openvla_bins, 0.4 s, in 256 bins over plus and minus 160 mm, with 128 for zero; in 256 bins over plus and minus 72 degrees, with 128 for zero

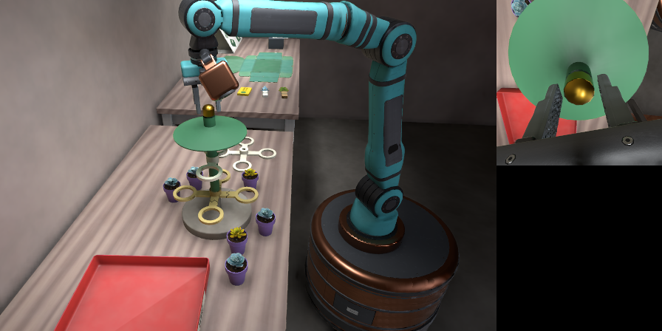R -104 -151 898, 2 83 56, 97 -14 17, 41. Base. Camera 747, -1 -83 -56

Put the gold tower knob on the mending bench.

128 128 128 129 199 176 95 128 128 128
